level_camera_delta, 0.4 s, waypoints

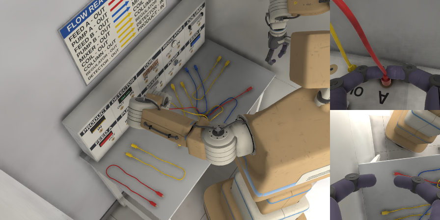R 367 1159 884, 14 98 -15, -73 0 -68, 22, tips 0 -20 130, 0 19 130. L -171 1360 823, -26 83 50, -61 26 -75, 0, tips 0 9 127, 0 -7 128. Base. Camera 1390, -7 86 50, 100 9 0

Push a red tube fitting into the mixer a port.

R500500500500500500501t500500500i500500500 L498500500501499500500t500491495i500516490 B500500500
